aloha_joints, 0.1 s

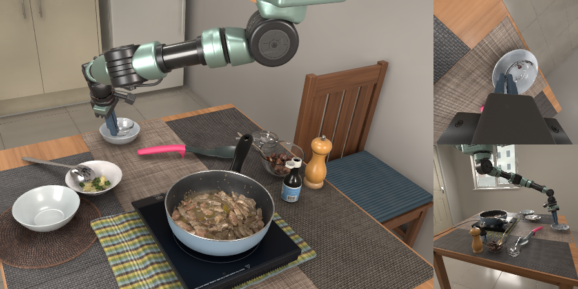R joints -60 74 108 64 -98 -52 -45, 561 165 49, 24 -24 -94, 67 -66 34, 5. Torso joints 619. Camera -597 523 757, 72 -46 -53, -50 -86 7
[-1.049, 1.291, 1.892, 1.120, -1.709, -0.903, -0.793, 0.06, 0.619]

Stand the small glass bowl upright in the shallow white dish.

[-1.040, 1.271, 1.891, 1.095, -1.703, -0.893, -0.779, 0.00, 0.619]
